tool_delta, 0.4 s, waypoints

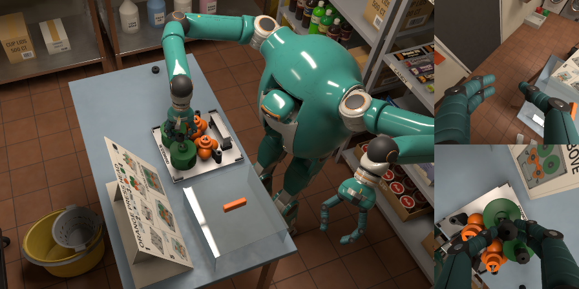R -92 1219 967, -5 100 -7, -100 -5 4, 26, tips 0 -22 145, 12 20 146, -12 22 146. L 331 997 491, -39 74 -55, -82 -1 57, 39, tips 0 29 146, 12 -27 147, -12 -27 147. Base. Camera 1376, 3 79 61, 100 -3 0

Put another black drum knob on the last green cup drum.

R502491509506492494485t500513496i500492498m500489497 L500500500500500500501t500500500i500500500m500500500 B500500500
